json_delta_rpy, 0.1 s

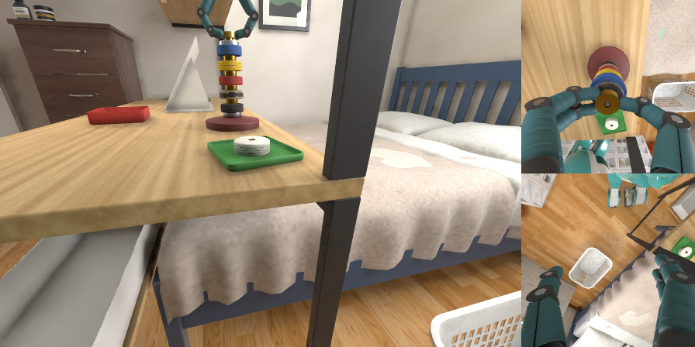R 335 -161 363, 0 0 -100, 0 100 0, 126, tips 0 -75 146, 12 74 147, -12 74 147. L 604 434 200, -1 0 -100, 67 -75 -1, 22, tips 0 21 129, 12 -18 130, -12 -19 130. Base. Head 34 23. Camera 168 52 107, 76 52 -39, 56 -83 0

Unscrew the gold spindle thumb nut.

{"left": {"rotation": {"roll": 0.5, "pitch": 0.0, "yaw": 12.7}, "grip": 0.06}}
